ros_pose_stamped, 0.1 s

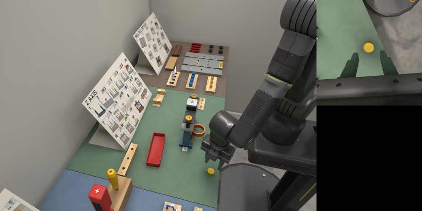R 318 221 74, 0 -1 -100, -93 37 0, 44. Base. Camera 388 728 811, 21 -71 -67, -96 -27 -2
pose: {position: {x: 0.3183, y: 0.2208, z: 0.0741}, orientation: {x: 0.560, y: -0.828, z: 0.003, w: 0.003}}
gripper: {position: 0.0436}
base: {forward: 0.0000, left: 0.0000, turn_left: 0.000}

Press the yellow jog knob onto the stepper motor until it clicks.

pose: {position: {x: 0.3163, y: 0.2234, z: 0.0555}, orientation: {x: 0.571, y: -0.821, z: -0.001, w: 0.000}}
base: {forward: 0.0001, left: 0.0001, turn_left: 0.000}
